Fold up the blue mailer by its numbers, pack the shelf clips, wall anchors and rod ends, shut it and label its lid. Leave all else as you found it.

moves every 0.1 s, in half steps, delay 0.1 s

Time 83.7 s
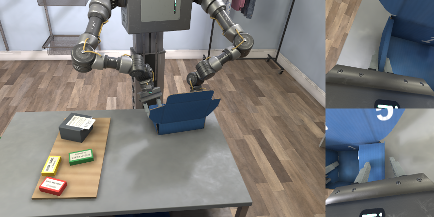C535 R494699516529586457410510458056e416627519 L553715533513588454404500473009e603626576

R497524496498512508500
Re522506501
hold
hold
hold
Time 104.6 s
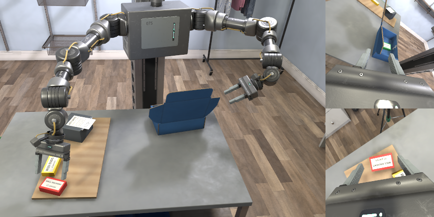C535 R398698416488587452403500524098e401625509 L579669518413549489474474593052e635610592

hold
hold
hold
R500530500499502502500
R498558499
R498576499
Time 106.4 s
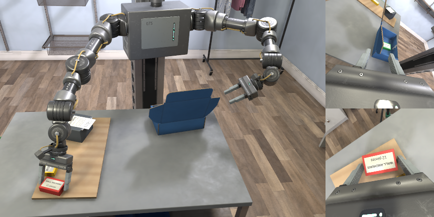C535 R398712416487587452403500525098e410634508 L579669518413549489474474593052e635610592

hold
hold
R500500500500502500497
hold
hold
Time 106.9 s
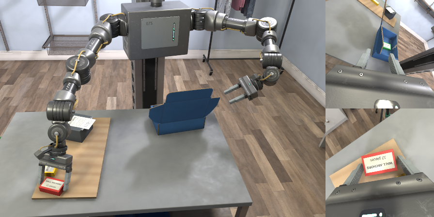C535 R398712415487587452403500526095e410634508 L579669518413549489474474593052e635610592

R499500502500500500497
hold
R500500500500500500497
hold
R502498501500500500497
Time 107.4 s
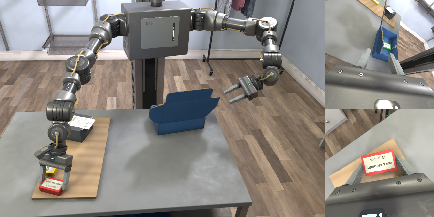C535 R398712416487587452403500526089e410634508 L579669518413549489474474593052e635610592

R499498502
R497498501498500499497
R500500500
hold
hold
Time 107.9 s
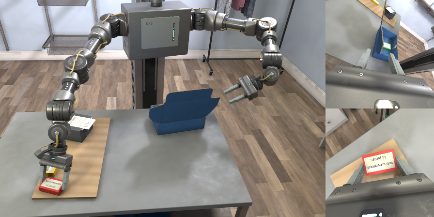C535 R398712416487586451403500526084e408634509 L579669518413549489474474593052e635610592

hold
R500500500
R500496500
R500490500e505490498 L500502500e500496500
R500482500e505482496 Le499492497
R500476500e505476498 Le498488495
R500472500e500472500 Le497488494
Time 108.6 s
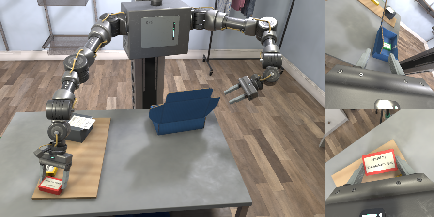C535 R398710416487586451403500525084e408631509 L579669518413549489474474593052e635609591

R500466500500500500500e500466500 Le497486494
R500462500e500464500 Le497484494
R500458500e500460500 Le495482493
R500456500e498456499 Le493482492
R499454502e495454502 Le493484492
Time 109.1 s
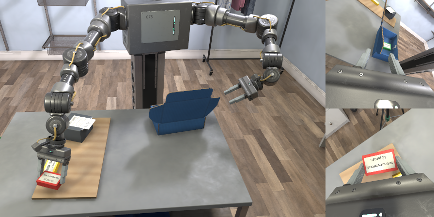C535 R398701415487586451403500525084e408622508 L579669518413549489474474593052e634604590

R499452502e496454500 Le493482492
R500450500e497454501 Le491482491
R502452501e497454501 Le491482491
R502450501e498452499 Le491482491
R499454502e502452501 Le489480490
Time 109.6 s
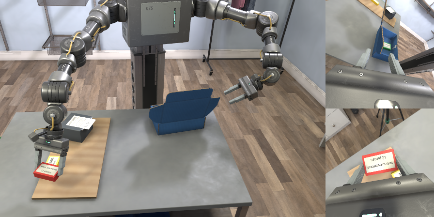C535 R398689416487586451403500525084e407610509 L579669518413549490474474593052e632600587

R500456500e505454498 Le489482490
R500460500e505458498 Le489484490
R500462500e504462500 Le489486492
R500466500e502468501 L500498500e490486493
R500472500e502474501 Le492488494
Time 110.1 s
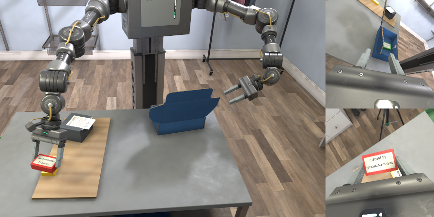C535 R398679416487586451403500526084e408600509 L579670518413549490474474593052e629596585

R500478500e500478500 Le495492497
R500482500e500482500 Le496494498
R500488500e500488500
hold
hold
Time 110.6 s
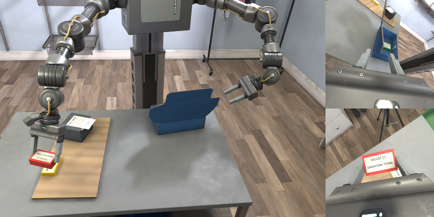C535 R398675416487586451403500525084e409597508 L579669518413549489474474593052e628595584

hold
hold
R515502519500494500500
R527502539500486500500e403502530
R532502551500482500500e399508537
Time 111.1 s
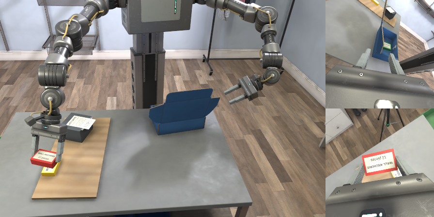C535 R401676419489586451402500522084e400596511 L580670517413549489474474593052e628595584

R532498551500482500500e422512536
R536500553500482500500
R552502573500474500500
R573506602501464498500
R586508624501456498500
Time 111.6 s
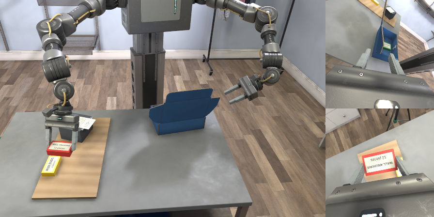C535 R412676435498586450400499502084e381598521 L580670517413549489474474593052e628595584

R588508633501454498500
R589508631501454498500
R589510631501454498500e464496529
R590510629500454500500
R591510632502454501500
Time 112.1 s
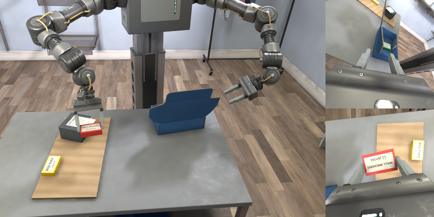C535 R433678467518586452407499464084e369599530 L579669518413549489474474593052e628595584

R590510634503454499500
R590510634503452499500
R595512629501448498500
R605512623500444500500
R612514609500444500500e552532471
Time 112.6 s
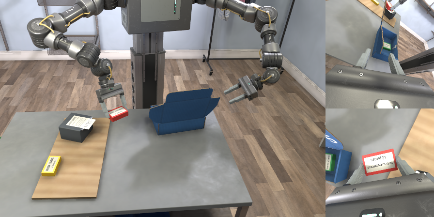C535 R456681498535586464429499429084e371604530 L579669518413549489474474593052e628595584

R624514599503446499500
R631516581503448499500
R641518568500448500500
R646518554500448500500e627538452
R648518549500446500500e634528456
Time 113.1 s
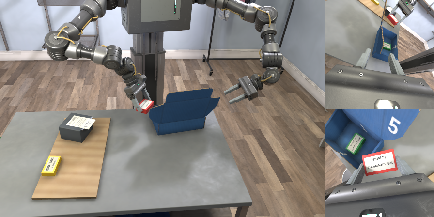C535 R489685518547587484468500405084e395614519 L579669518413549489474474593052e628595584

R645518547500444500500e639522465
R647520548500442500500e643520474
R639516546501442498500e642512484
R631518544501442498500e640506492
R610536536500456500500
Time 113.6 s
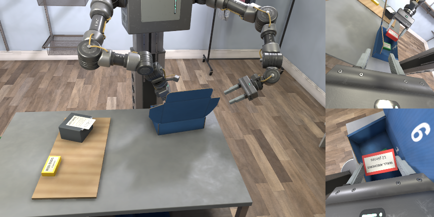C535 R524690529549587508516500401084e430618513 L579669518413549489474474593052e628595584

R588560526500476500500
R558582519
R536590512
R518588505
R508576502
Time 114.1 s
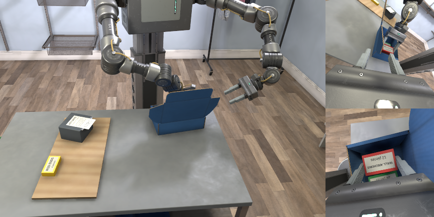C535 R539708534548587514528500404084e447628520 L579669518413549489474474593052e628595584

R500548500
R498520499
hold
hold
hold
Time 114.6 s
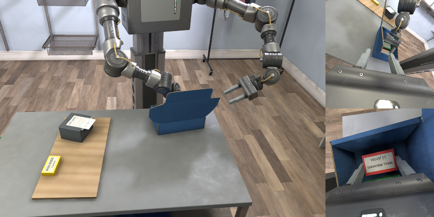C535 R539715534548587513527500404084e448631523 L579669518413549489474474593052e628595584

R500502500500500500509
hold
hold
R500500500
R498482499
R492440498e486466475
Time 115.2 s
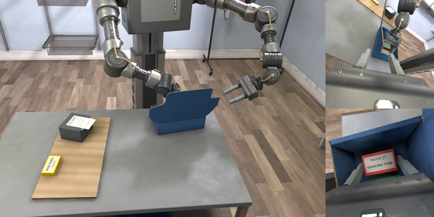C535 R539715534548587514527500404093e448631523 L579669518413549489474474593052e628595584

R480402494e470446459
R455388487e445438455
R425402479502512501500e416448462
R400440467506534501500e386474480
R382476462509554500500e368496501
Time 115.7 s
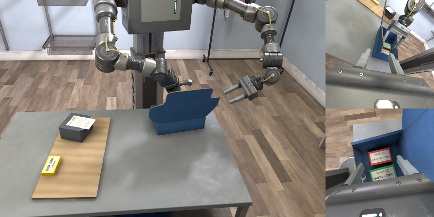C535 R529693531549587511522500402093e432620514 L580669518413549489474474593052e628595584

R367492457509564500500e355502514
R355492453509566500500e347494523
R353494452509562500500e352486532
R352494451509562500500e356478542
R353494452509562500500e367472547
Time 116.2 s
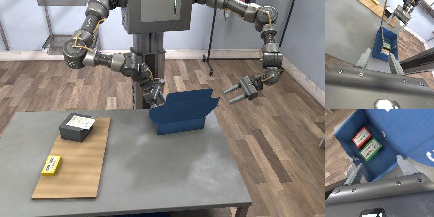C535 R495690520549586491469508405093e396618520 L579669518413549489474474593052e628595584

R353494452509562500500e378466551
R352494451509562500500e385460555
R353494445508562502500e397454554
R357494436506558501500e415450550
R364496424505552503500e433452541
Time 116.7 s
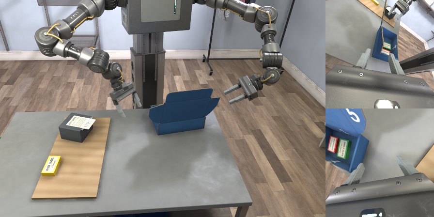C535 R459689507540588474426514434093e369607533 L579669518413549489474474593052e628595584

R375498411505540507500
R383498400504532509500
R388500391503528511500
R392500388503528511500
R393500389503528511500
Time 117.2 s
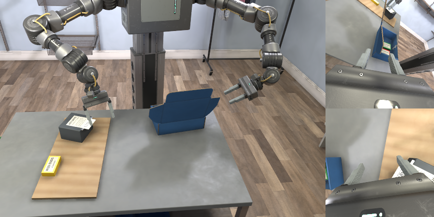C535 R429688484525591466408511462093e363600536 L579669518413549489474474593052e628595584

R393500389503528508500
R392500388503530508500
R395498390503530511500e538496461
R396498393502532513500e551496450
R406514403502530513500
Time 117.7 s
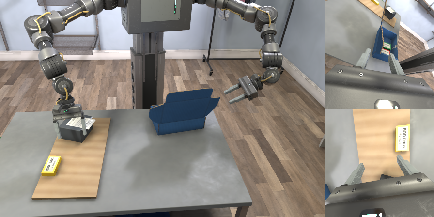C535 R402688457509593465401505486093e370599529 L579669518413549489474474593052e628595584

R423552419503522508500
R445572442
R470554471
R492518489498500504500
hold
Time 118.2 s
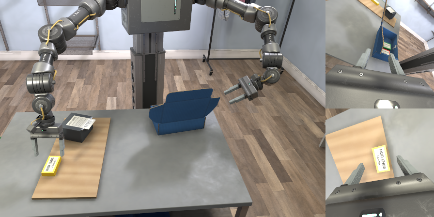C535 R388698441501594466400501498093e384606521 L579670517413549489474474593052e628595584

hold
hold
hold
R500504500
R503504499
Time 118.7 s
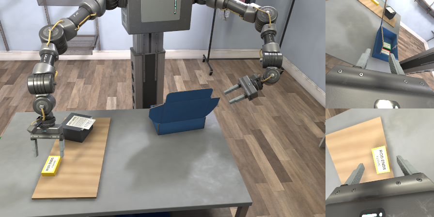C535 R388698441500594466400500498093e385606521 L579669518413549489474474593052e628595584

hold
hold
R500500500
hold
R500502500500500500472
R499520502
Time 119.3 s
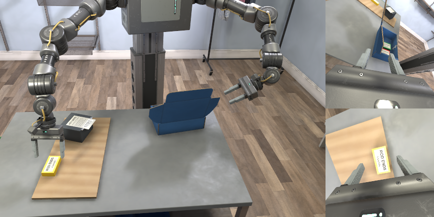C535 R388699441500594466400500498093e385606521 L579669518413549489474474593052e628595584

R499546502
R497566501
R498570499
R500552500
R500522500498502499500
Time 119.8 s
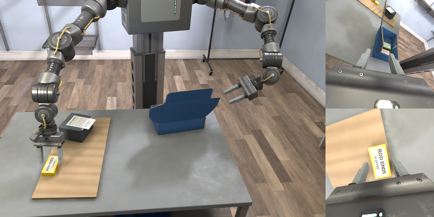C535 R388712441500594466400500498065e398616519 L579669518413549489474474593052e628595584

hold
R499498502
hold
hold
R501500498500500500497
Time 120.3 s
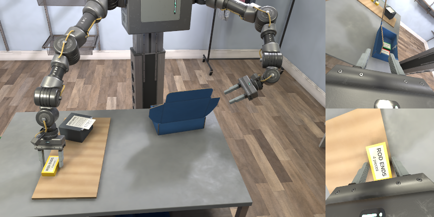C535 R388713442501594465400500499065e397616519 L579669518413549489474474593052e628595584

hold
R500498500500498500497
hold
R500500500500500500497
hold
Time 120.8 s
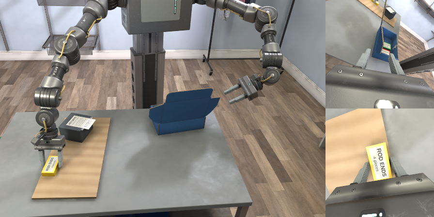C535 R388713442501594466400500498056e398616519 L579669518413549489474474593052e628595584

R500500500500500500497
hold
R500500500500500500497
hold
R502500501500500500497
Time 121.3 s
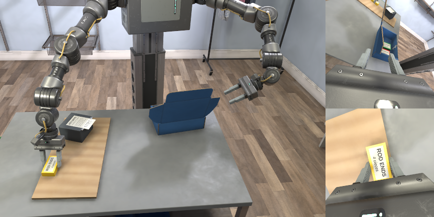C535 R388713442501594466400500499050e398617519 L579669518413549489474474593052e628595584

hold
hold
hold
R499486502
R500448500
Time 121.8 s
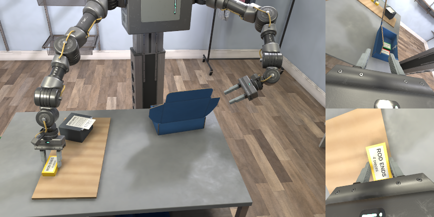C535 R388713442501594466400500498049e397616519 L579669518413549489474474593052e628595584

R499406502
R502382505
R517388520501496498500
R547420548500488496500
R576452574499480493500
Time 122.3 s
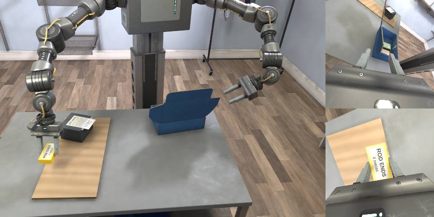C535 R390691444502594465400501497049e376602525 L579669518413549489474474593052e628595584

R592482596497474492500e435484550
R602496606497472489500e447490544
R606504612498472490500e460496538
R608506612498472490500e470504532
R609504610497470489500e481506524
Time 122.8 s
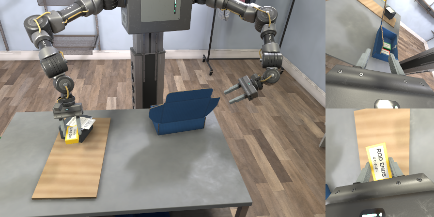C535 R413687467515592465403507476049e364600535 L579669518413549489474474593052e628595584

R607506611498470490500
R605504610498472490500
R609504610497472489500
R610504604497470489500
R619504597497472492500
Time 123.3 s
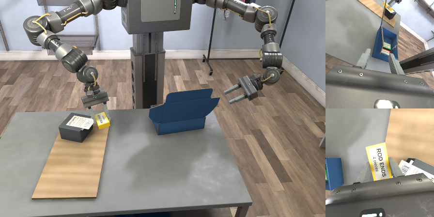C535 R439688494530589467412513454049e364605538 L579669518413549489474474593052e628595584

R624504582498482495500e558546463
R631504569e582554448
R635506558499498497500e607556443
R639506553499498497500e625558444
R639506549496498498500e642552446
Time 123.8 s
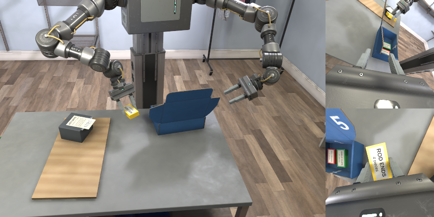C535 R470689512537588470418515444049e385618526 L579669518413549489474474593052e628595584

R639504546
R640504547498498499500
R625514541499502502500
R590546527502516510500
R548576512504530518500
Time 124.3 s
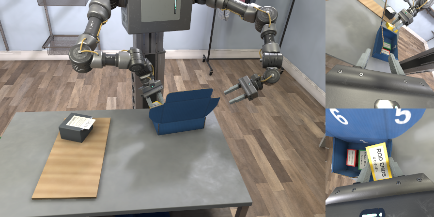C535 R503692523537587468418514444049e423628519 L579669518413549489474474593052e628595584

R512590499507536522500e594536523
R497586494508534520500e569530523
R491578491509526518500e550524522
R495562497508518515500
R496534498
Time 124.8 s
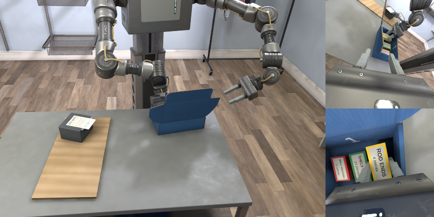C535 R506712522513593467405502468049e440636525 L579669518413549489474474593052e628595584

R500510500
hold
hold
hold
hold
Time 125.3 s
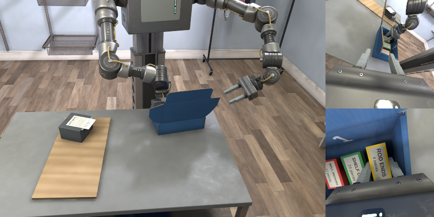C535 R506715522511594468405500470049e440636525 L579669518413549489474474593052e628595584

hold
R499496502
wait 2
R500500500
hold
R500500500500500500507
hold
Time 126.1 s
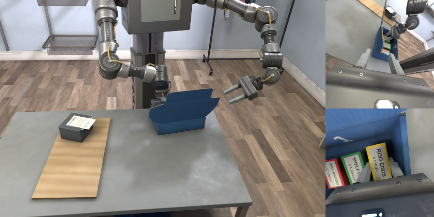C535 R506715522511594468405500470049e440636525 L579669518413549489474474593052e628595584

hold
hold
hold
R499472502497492494500
R501432503492482485500
R498398504488466476500e425460467
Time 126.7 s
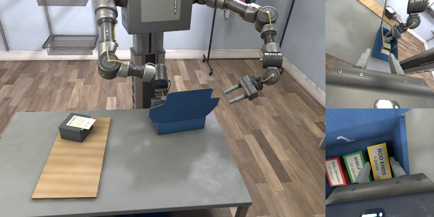C535 R506709522517593466407504465056e437635524 L580669518413549489474474593052e628595584

R490384506488454471500e394448465
R470404502484448474500e355456484
R446436494479450480500
R423464487475454482500
R413468481474458484500
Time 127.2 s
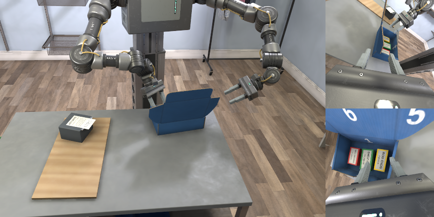C535 R497690522546582466429512430056e402627523 L579669518413549489474474593052e628595584

R406464473473456483500
R408460465469452481500
R420458451471446478500
R447458438489442474500
R474460425509438475500
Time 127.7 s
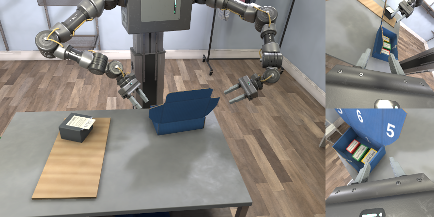C535 R478680513571566476465504406056e369614537 L579669518413549489474474593052e628595584

R496460414521436477500
R507462413525438479500
R512462422525438479500
R519464438521446482500
R546470461514464487500
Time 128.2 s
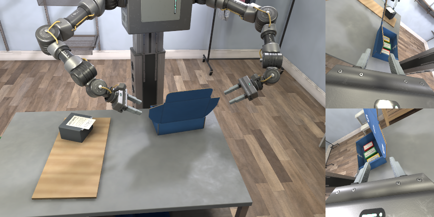C535 R478671493581551527518522404056e385607521 L579669518413549489474474593052e628595584

R572480484507482495500
R586492509e561504474
R585496518e546510486 L500504496
R582500525e539516491 L501524473
R580502524e540516494 L502546454497500501500
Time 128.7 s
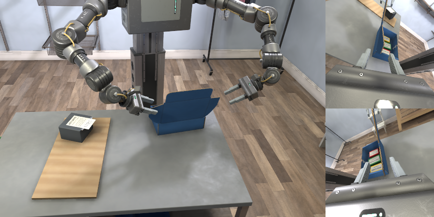C535 R497669494580549536526525407056e401608514 L580671516413549489474474593052e626596582

R579502521e545518492 L502558440
R569500519e541516495 L504552446
R543498513e524510497 L502532467
hold
hold
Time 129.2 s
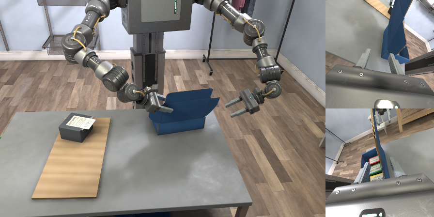C535 R511669497580549535526525407056e409610513 L580681506413548489474475593052e612608572

hold
hold
hold
hold
R500502500
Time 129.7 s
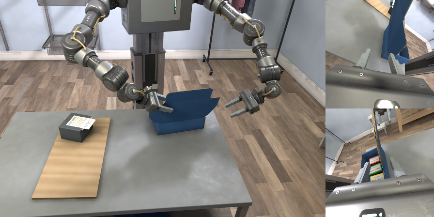C535 R510669498580549535526525407056e408610513 L580681506413548489474475593052e612608573

hold
hold
hold
R500500500500500500460
R500498500500500500460
R499498502500500500460
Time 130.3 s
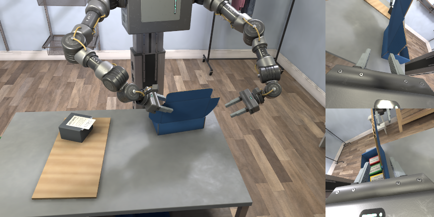C535 R510669497580549535526525407051e409611513 L580681506413548489474475593052e612608573

R500498500500500500460
R498500499500500500464
hold
hold
hold
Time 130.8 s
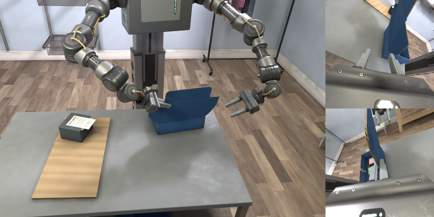C535 R510669497580549535526525407003e409610513 L580681506413548489474475593052e612608573

L496500500
L488500498
L478500495
R501502498 L474500493
R501502498501500498500 L472500492
R501502498 L474500493
